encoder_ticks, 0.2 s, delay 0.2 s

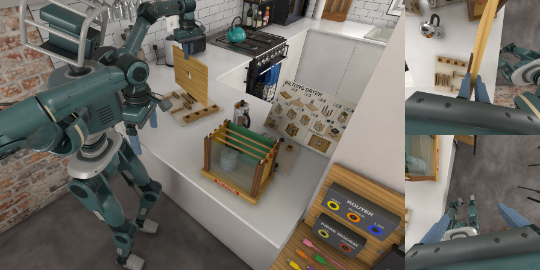R joints 150 46 -118 109 -48 96 -125, 357 -208 438, 0 0 -100, 0 -100 0, 110. L joints 167 56 -137 105 -50 104 173, 345 317 466, 0 0 -100, -70 -72 0, 11. Torso joints 488. Base. Camera 636 -695 899, -17 74 -65, 98 22 0
3750,2575,702,3289,1501,3136,621,110,3948,2686,493,3240,1483,3230,4012,11,488,0,0,2048

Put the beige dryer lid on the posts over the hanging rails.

3748,2574,701,3286,1499,3135,618,110,3943,2682,496,3235,1483,3230,4010,0,488,3,-1,2038
